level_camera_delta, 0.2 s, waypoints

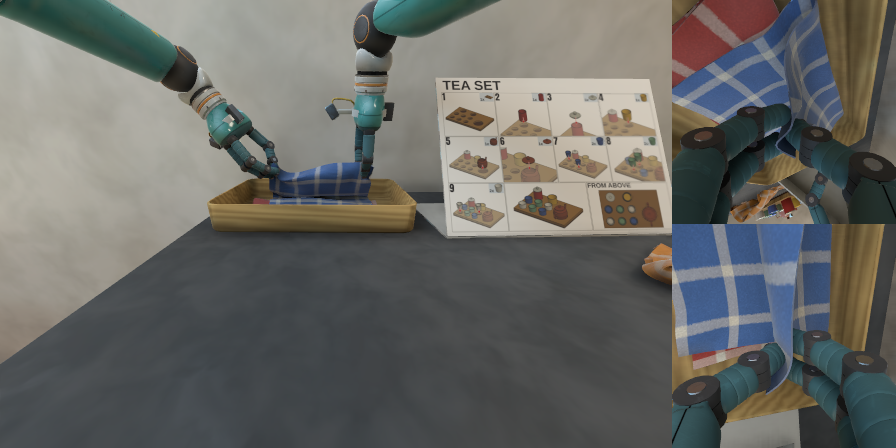R 63 82 506, -1 98 22, 0 -22 98, 0, tips 0 -7 146, 12 4 147, -12 3 147. L -143 81 502, 63 78 8, 38 -39 84, 0, tips 0 9 147, 12 -4 147, -12 -4 148. Base. Head 0 23. Camera 975, 0 39 92, 100 0 0

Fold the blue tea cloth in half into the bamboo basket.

R500505496498500500500t500513494i500490496m500489495 L500502496502508504500t500486493i500510495m500511495 B500500500 E500500
